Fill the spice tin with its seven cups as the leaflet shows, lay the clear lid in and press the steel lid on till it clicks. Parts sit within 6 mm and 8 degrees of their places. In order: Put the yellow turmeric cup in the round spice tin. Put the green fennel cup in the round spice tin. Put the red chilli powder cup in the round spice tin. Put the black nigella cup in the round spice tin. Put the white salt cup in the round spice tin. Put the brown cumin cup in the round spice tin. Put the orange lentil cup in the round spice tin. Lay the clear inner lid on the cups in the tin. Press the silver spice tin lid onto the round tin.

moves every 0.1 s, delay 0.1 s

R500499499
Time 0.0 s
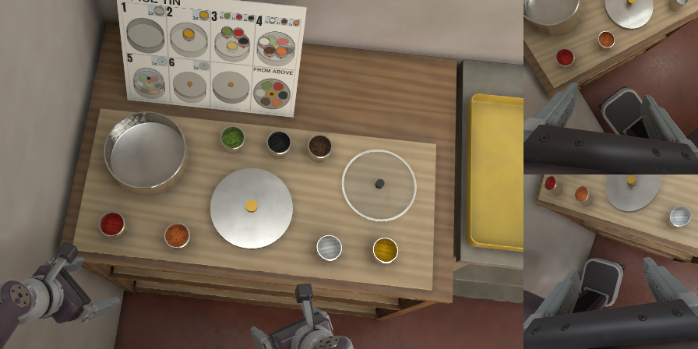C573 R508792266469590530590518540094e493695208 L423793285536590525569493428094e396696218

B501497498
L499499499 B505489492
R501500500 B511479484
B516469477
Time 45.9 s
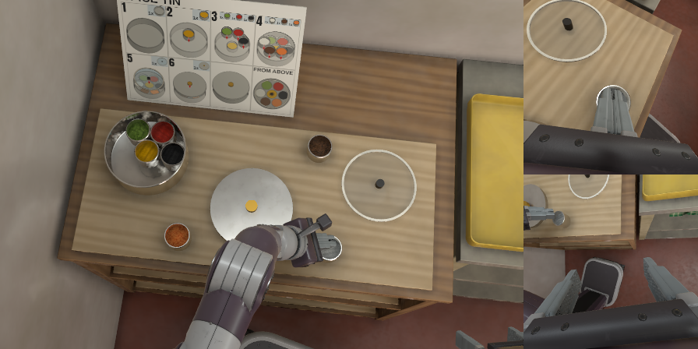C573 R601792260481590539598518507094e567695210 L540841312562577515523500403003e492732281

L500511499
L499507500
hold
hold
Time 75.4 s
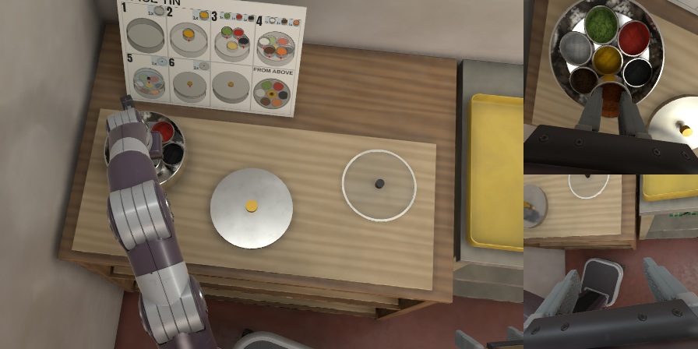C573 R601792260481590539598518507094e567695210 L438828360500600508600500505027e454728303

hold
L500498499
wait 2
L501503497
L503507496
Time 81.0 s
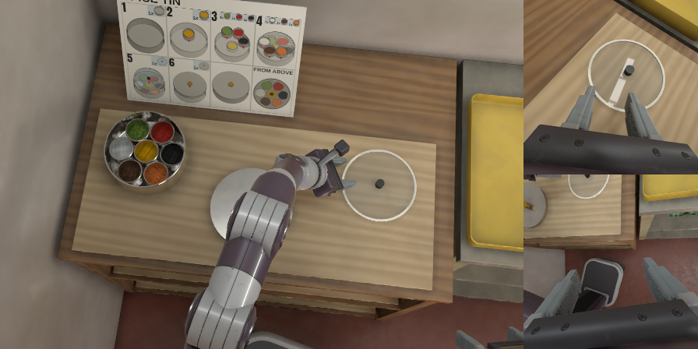C573 R601792260481590539598518507094e567694210 L553839352563575521532500405046e499740302

L516502499501505496500
L508500499
L502500499
hold
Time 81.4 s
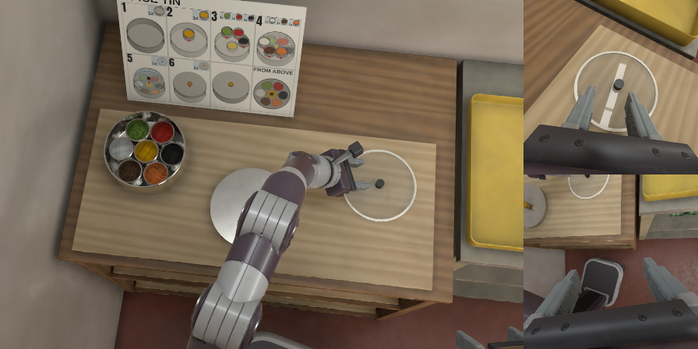C573 R601792260481590539598518507094e567694210 L561840352568571517524500403046e502745303

hold
hold
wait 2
L498499500
hold
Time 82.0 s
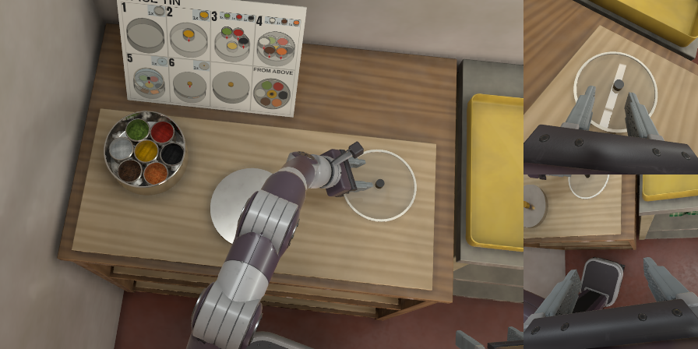C573 R601792260481590539598518507094e568694210 L561840352569571517524500403046e502745303

hold
hold
L504500499
L510502499
L518505498501500500500
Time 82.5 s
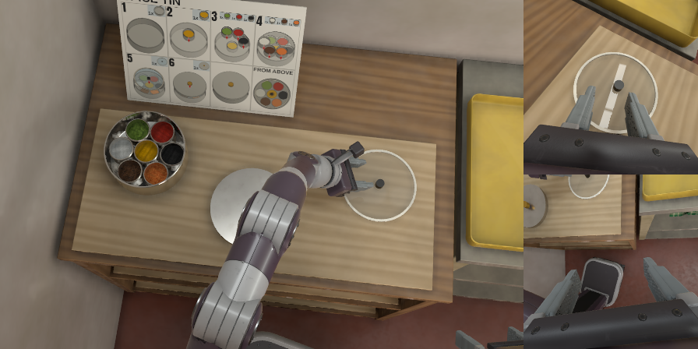C573 R601792260481590539598518507094e567694210 L562841352569571517524500403046e502745303

L524508498
L524512498
L519515498
L512515499
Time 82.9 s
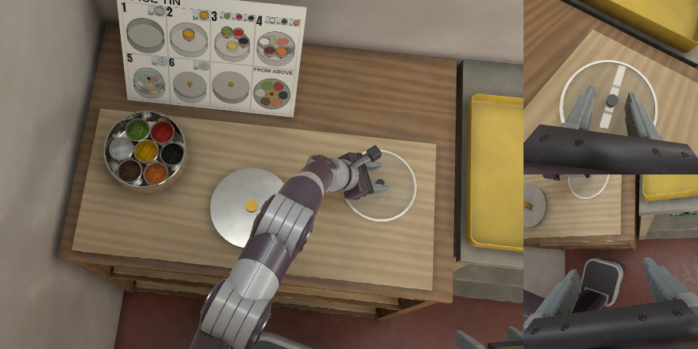C573 R601792260481590539598518507094e567694210 L572846351568571517524500403046e508750303

L506514499
L501510499
L499506499
hold
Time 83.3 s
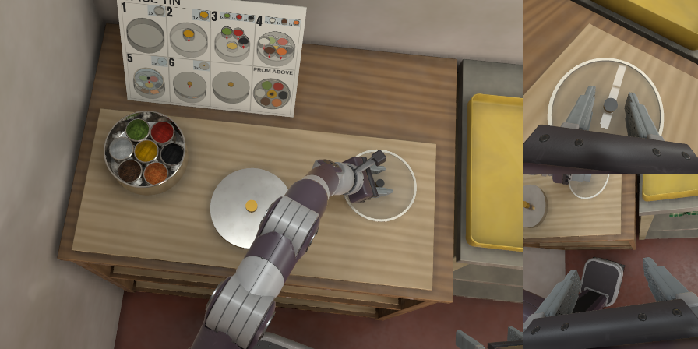C573 R601792260481590539598518507094e567694210 L575851351568571517524500403046e511756304

L499501500
hold
hold
L500499499500500500460
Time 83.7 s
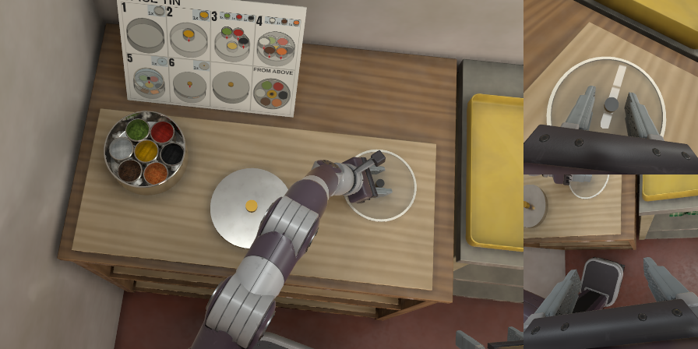C573 R601792260481590539598518507094e567694210 L575852351569571517524501403046e511758304

L500499499500500500460
L499499499500500500462
hold
hold
hold
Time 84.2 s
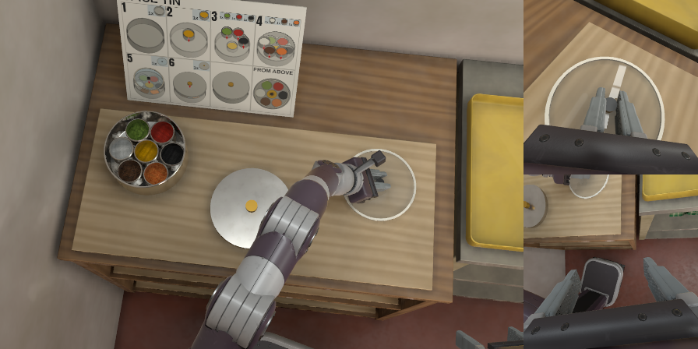C573 R601792260481590539598518507094e567694210 L575852351568571517524500403019e511758304

L499493499
L498487499
L494478500
L487471501500498500500
L474469502500495500500
